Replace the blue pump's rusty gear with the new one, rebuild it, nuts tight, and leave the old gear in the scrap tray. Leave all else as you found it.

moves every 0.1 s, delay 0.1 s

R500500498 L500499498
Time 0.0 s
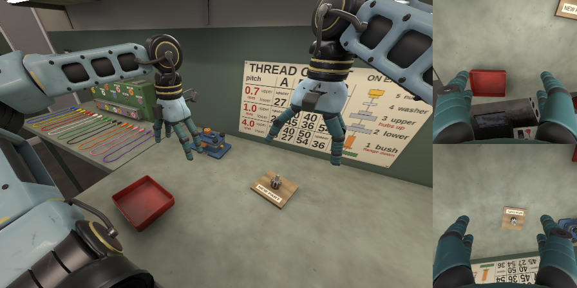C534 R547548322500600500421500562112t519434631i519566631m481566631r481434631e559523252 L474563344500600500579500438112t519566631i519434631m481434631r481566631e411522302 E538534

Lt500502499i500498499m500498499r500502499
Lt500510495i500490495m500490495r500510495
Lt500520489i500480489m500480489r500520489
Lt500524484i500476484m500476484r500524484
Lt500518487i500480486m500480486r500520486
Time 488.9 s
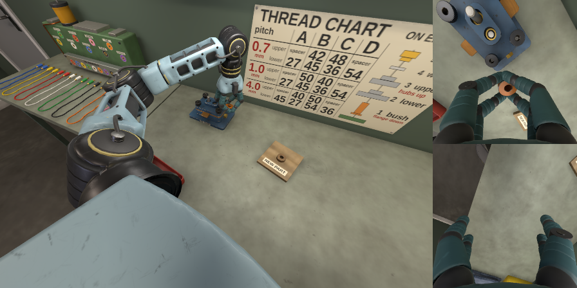C553 R602561239499600499497501600112t519434631i519566631m481566631r481434631e589506164 L509597374500600500594500534000t521501627i519492629m481496628r481511631e442562341 E547552

L457486543i500519490r500477487
L463497537t497492496m500514492
L473508526
L483514516
L491512507
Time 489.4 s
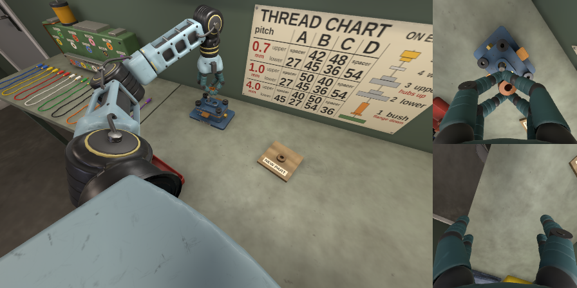C553 R602561239499600499497501600112t519434631i519566631m481566631r481434631e589506164 L495594388501600499594500534000t521502627i519491629m481497627r481510631e439559340 E547552

L496507502
hold
L500500499
hold
hold
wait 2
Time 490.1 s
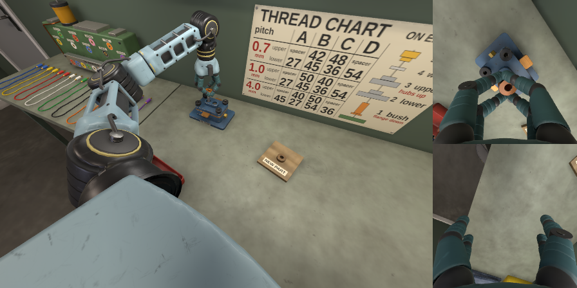C553 R602561239499600499497501600112t519434631i519566631m481566631r481434631e589506164 L493597390500600500594500534000t521502627i519491629m481497627r481510631e438559340 E547552

L500499498i500520489
hold
L500499498
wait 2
L499499498501500496500
L498499497503500492500
L497500496504500488500
L497500496504500487500
L497500497504500486500
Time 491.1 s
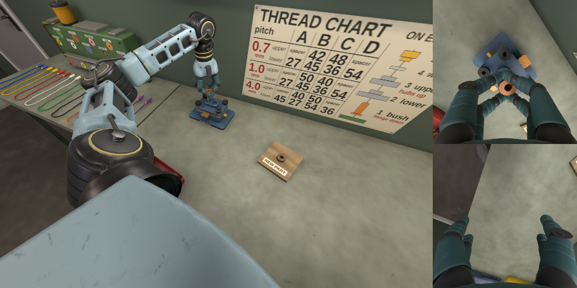C553 R602561239499600499497501600112t519434631i519566631m481566631r481434631e589506164 L493597390508600503594491534000t521502627i519491629m481497627r481510631e431557337 E547552

L497500497504500487500
L498500497503500491500
hold
hold
hold
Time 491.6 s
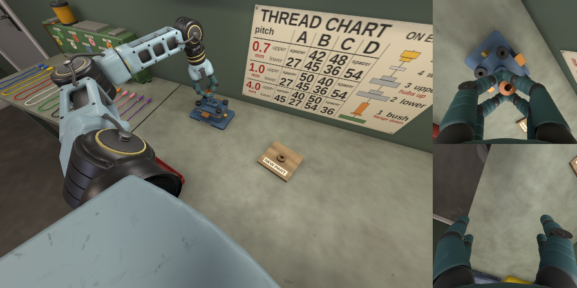C553 R602561239499600499497501600112t519434631i519566631m481566631r481434631e589506164 L492598389521598507592478533000t521502627i519491629m481497627r481510631e425553334 E547552

L500499499500500499500
hold
hold
hold
hold
L499500499
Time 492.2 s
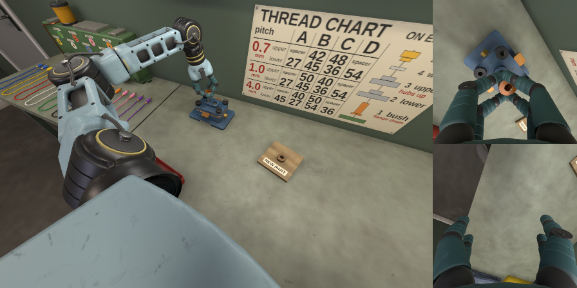C553 R602561239499600499497501600112t519434631i519566631m481566631r481434631e589506164 L492598389522597507591477533000t521502627i519491629m481497627r481510631e425553333 E547552

L499502499
L498504499
L499506499
L499507499
L500507499
L500507499
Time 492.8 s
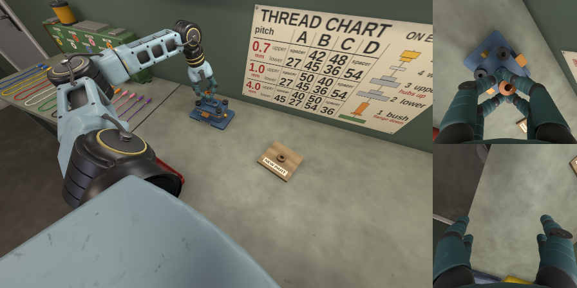C553 R602561239499600499497501600112t519434631i519566631m481566631r481434631e589506164 L492600390522597507591477533000t521502627i519491629m481497627r481510631e425553333 E547552

L500507499
L500507498
L499506498
L499506498
L499506499
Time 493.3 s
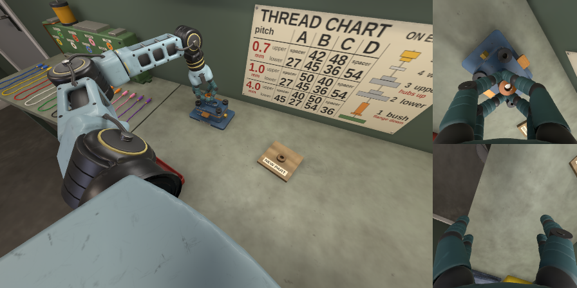C553 R602561239499600499497501600112t519434631i519566631m481566631r481434631e589506164 L492603390522597507591477533000t521502627i519491629m481497627r481509631e424553333 E547552

L500505499
hold
hold
hold
hold
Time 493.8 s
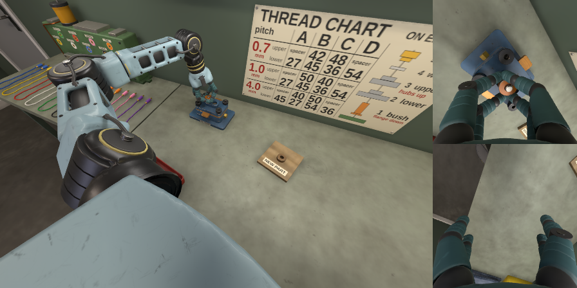C553 R602561239499600499497501600112t519434631i519566631m481566631r481434631e589506164 L492605390522597507591477533000t521502627i519491629m481497627r481509631e424553333 E547552

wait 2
Lt499492496i500520490r500478488
Lt499499499i500511494m500505497r500487493
Lt499512503i500497500m500491502r500502499
Lt499519503i500487501m500481503r500512500
Lt498520503i500486502m500480504r500513501
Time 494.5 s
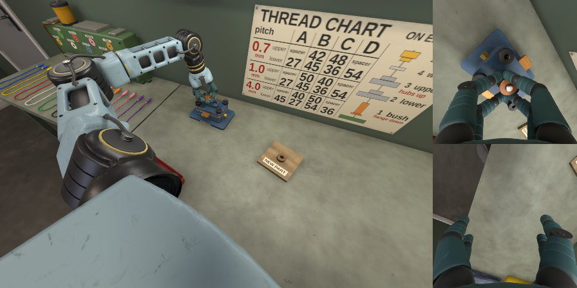C553 R602561239499600499497501600112t519434631i519566631m481566631r481434631e589506164 L492605390522597507591477533004t522508629i519488630m481491629r481512630e424553333 E547552

Lt498519503i500488502r500513501
Lt498514502i500495501m500494501r500513501
Lt497505500r500506500
L499497498t498497500r500499500
L499492498t499495500
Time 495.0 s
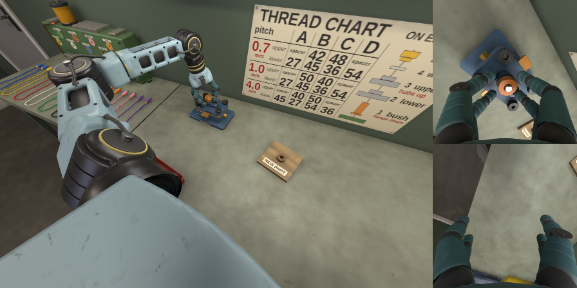C553 R602561239499600499497501600112t519434631i519566631m481566631r481434631e589506164 L492605390522597507591477533032t518526631i519478631m481477631r481525631e424553333 E547552

L499486498
L500478499500500502500
L500470498500500503500t500507500i500492500m500493500r500507500
L499462493499500506500t500515500i500484500m500484500r500515500
L497457485498500508500
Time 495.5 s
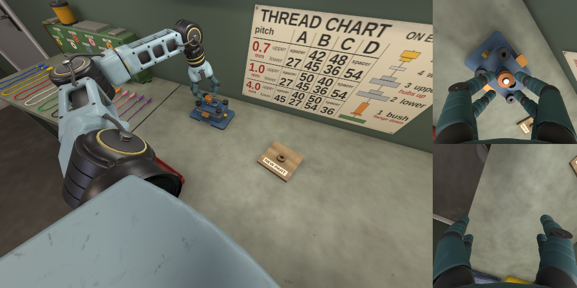C553 R602561239499600499497501600112t519434631i519566631m481566631r481434631e589506164 L492596389520598507592479533042t518529632i519472631m481472631r481528631e426553334 E547552

L494454474497500510500m500490500r500510500
L492455465496500511500
L490459456496500511500
L489464451496500511500
L488472452497500509500
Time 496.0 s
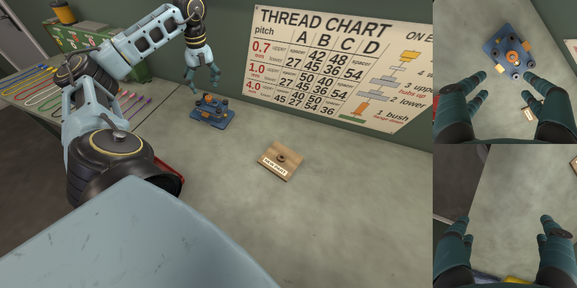C553 R602561239499600499497501600112t519434631i519566631m481566631r481434631e589506164 L489580376506600503594493534059t518537631i519462631m481462631r481538631e426552334 E547552

L489480457497500507500
L492489470
hold
L498498493
hold
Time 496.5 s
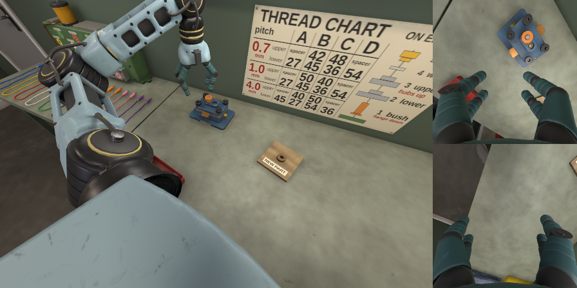C553 R602561239499600499497501600112t519434631i519566631m481566631r481434631e589506164 L486575366500600501594500534059t518537631i519462631m481462631r481538631e423549332 E547552

hold
hold
hold
hold
hold
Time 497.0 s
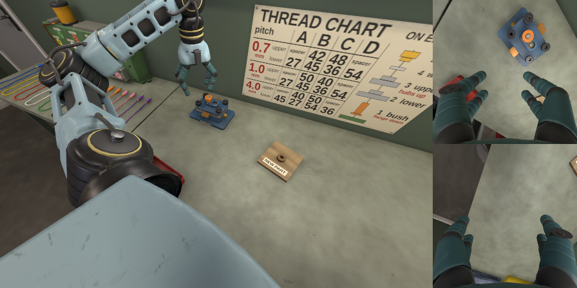C553 R602561239499600499497501600112t519434631i519566631m481566631r481434631e589506164 L486575365500600500594500534059t518537631i519462631m481462631r481538631e423549332 E547552

hold
hold
hold
hold
hold
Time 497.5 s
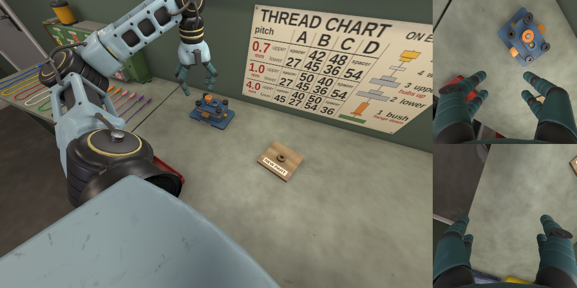C553 R602561239499600499497501600112t519434631i519566631m481566631r481434631e589506164 L486575365500600500594500534059t518537631i519462631m481462631r481538631e423549332 E547552

done
